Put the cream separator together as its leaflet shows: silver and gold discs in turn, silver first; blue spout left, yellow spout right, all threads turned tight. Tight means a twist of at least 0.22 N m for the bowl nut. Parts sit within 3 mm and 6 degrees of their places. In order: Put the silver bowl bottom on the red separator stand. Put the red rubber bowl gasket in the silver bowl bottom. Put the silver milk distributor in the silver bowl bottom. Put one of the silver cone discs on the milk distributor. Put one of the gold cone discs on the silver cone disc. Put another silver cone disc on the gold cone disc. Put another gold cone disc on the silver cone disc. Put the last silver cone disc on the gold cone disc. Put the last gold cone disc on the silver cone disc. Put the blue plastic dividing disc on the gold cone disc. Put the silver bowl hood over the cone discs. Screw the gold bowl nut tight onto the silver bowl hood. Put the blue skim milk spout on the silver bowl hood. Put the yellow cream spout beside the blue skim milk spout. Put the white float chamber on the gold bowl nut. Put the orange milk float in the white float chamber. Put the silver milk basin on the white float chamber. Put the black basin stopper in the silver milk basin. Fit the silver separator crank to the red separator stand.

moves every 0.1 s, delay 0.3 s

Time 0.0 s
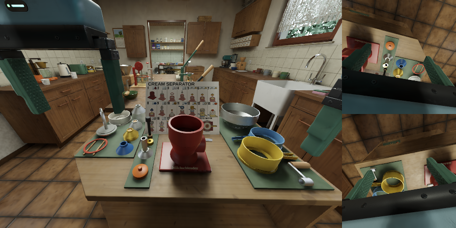C528 R568537278500600499400500498110e620492222 L465523286500600501400500499110e401505264 E500527

hold
R500497500 L500497500
R500491499e498490497 L500491499e500491497
R500484499e497480494 L500484498e500482495
R500478499501500500500e496476494 L500478498501500500500e501478495
R500474499e495476495 L500474500e503477496
R500476500e496477497 L500476501e503478496
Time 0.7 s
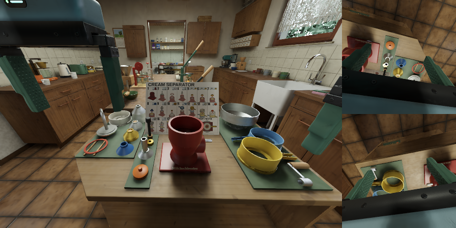C528 R568536279500600500400500498110e619491222 L465522287500600501400500499110e401504263 E500527

R500479501e497478498 L500478500e502479496
R500480501e498479498 L500480500e501480497
R500480500e498479498 L500480500e501480497
R500480500e498479498 L500481500e501480497
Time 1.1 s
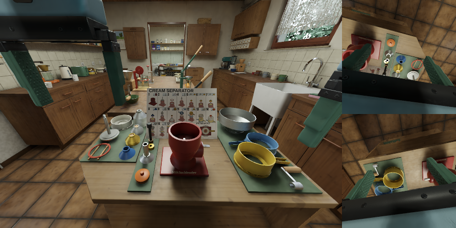C528 R568534281500600500400500498110e617490222 L465520289500600501400500499110e402504264 E500527

R500479500e497478498 L500480501e501480497
R500480500e497478498 L500480501e501480497
R500486501e499480499 L500485501e500482498
R500494501499500500500e500486501 Le498489499
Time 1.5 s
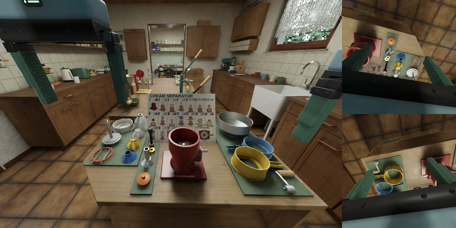C528 R568534284500600500400500498110e616490224 L465521291500600501400500499110e403504265 E500527

L500500502499500500500
R500500501
L500499500
hold
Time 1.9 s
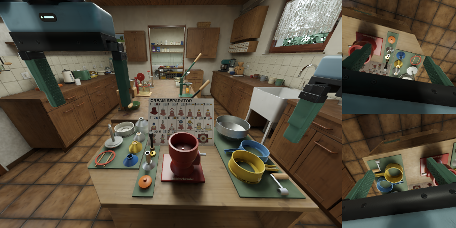C528 R568537286500600499400500498110e616490226 L465524294500600501400500499110e403506267 E500527

hold
E500510
E501531
E502553
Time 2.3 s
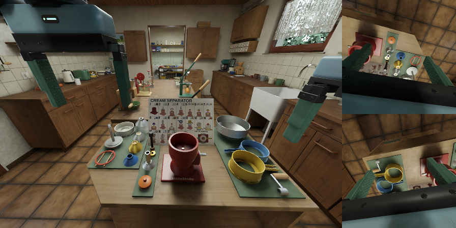C528 R568537286500600499400500498110e616490226 L465523294500600500400500499110e403505267 E500527

E502559
E501544
hold
hold
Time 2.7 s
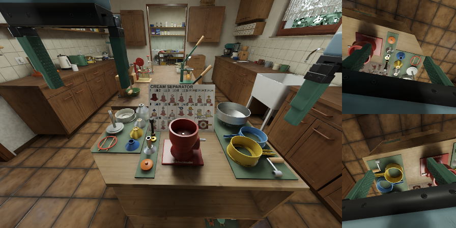C538 R568532286500600499400500499110e615486226 L465519295500600500400500500110e403501268 E500537

hold
hold
hold
hold
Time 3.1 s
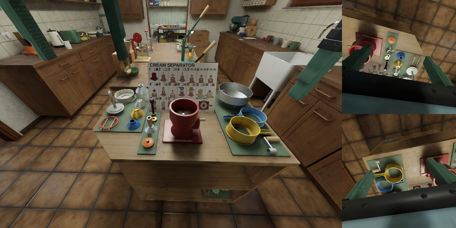C542 R568530287500600499400500499110e615483226 L465516295500600500400500500110e403499269 E500542

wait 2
L501500502501500499500
L502501504503500498500
L503501507504500497500
L504501509505500497500
L505501512506500496500e497499498
L506500514508500495500e496499497
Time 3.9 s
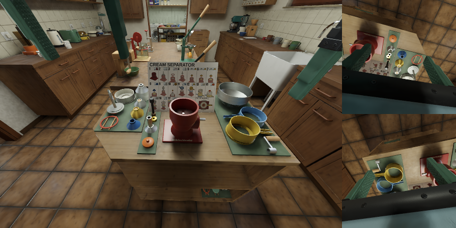C542 R568530287500600499400500499110e616483226 L466517297503600504400503500110e403499269 E500542

L506499516510500494500e495501497
L507499519511501494500e495502498
L508497521512501493500e494502498
L508495523514502493500e493502498
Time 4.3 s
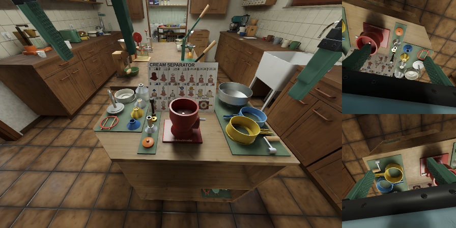C542 R568530287500600499400500499110e615483226 L469517303510598516400510501110e401499268 E500542

L508493525515502493500e493502497
L508490527517503492500e492503497
L508487528519504492500e491504497
L508484528520504493500e491503496
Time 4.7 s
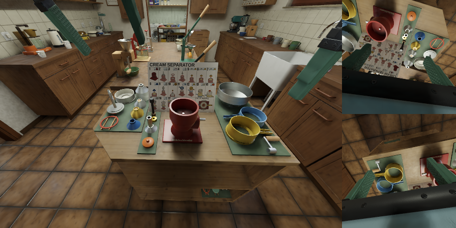C542 R568530287500600499400500499110e616483226 L472515313520592535402519507110e399500267 E500542

L508481528522505493500e491504496
L507476526524506494500e490505496
L506472524525507494500e489505495
L507469521526508495500e489505495
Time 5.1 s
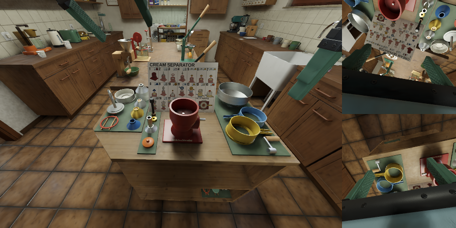C542 R568530287500600499400500499110e615484226 L476508326533574558406526520110e395502266 E500542

L507467517528509496500e489505495
L507464511529510498500e489505494
L507462506530511499500e489505494
L508462499531512500500e489505494
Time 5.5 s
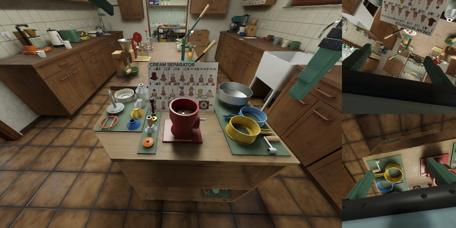C542 R568530287500600499400500499110e616483226 L479494335545544577411520541110e391503264 E500542

L508463492532512501500e488507494
L509465485533513503500e489507494
L510468477533514505500e489507494
L510472470533514506500e489507494
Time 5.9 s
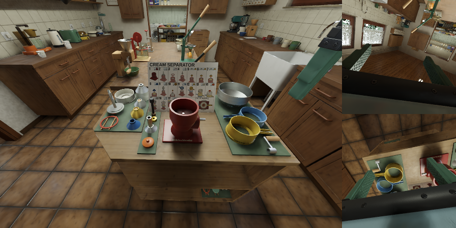C542 R568530287500600499400500499110e616483226 L482478335559507580420495560110e386506261 E500542

L511479464533515507500e489508494
L511486459533515508500e489507493
L510493456533515509500
L507499454533516511500
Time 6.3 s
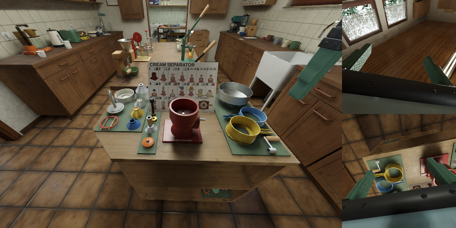C542 R568530287500600499400500499110e615483226 L487466322576477561436456563110e381508258 E500542

L503506457532515512500
L500512461531514512500e491509495
L497519467529513514500e492512498
L493526476527511516500e493509497
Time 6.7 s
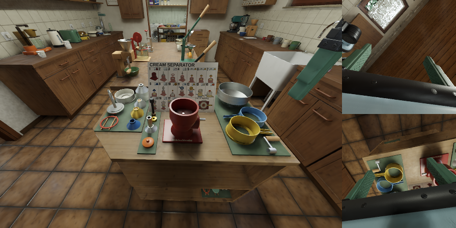C542 R568530287500600499400500499110e616483226 L490465303591468527459420543110e377511255 E500542

R500500500 L490531484524509517500e494507496
L487537490522508519500e494506496
L484542497520506521500e494506496
L481545502518504523500e495505496
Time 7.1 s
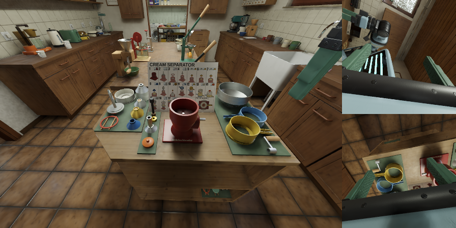C542 R568530287500600499400500499110e616483226 L487476291599485501485402510110e373515253 E500542

L477549507515503524500e495506496
L472549511513502525500e495506496
L468548514512500526500e496506497
L464547516510498526500e496505496
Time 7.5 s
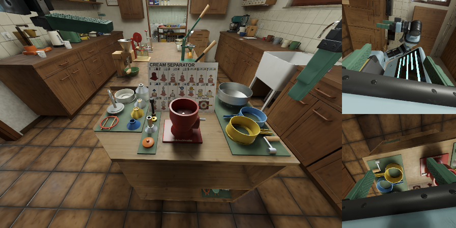C542 R568530287500600499400500499110e616484226 L479496292598520495519403482110e371518251 E500542

L461544517507497526500e496504496
L457540518506496525500e496504496
L455537518504495524500e496505497
L453534516503494524500e497504497
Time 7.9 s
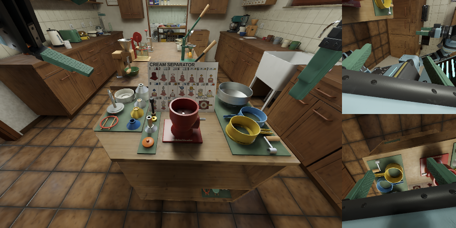C542 R568530287500600499400500499110e616483226 L463517299583556503554421470110e369521249 E500542

L453529514502494523500e497503496
L453525512501493522500e497503496
L454520510500493520500e498503498
L456517508499493518500e498503498
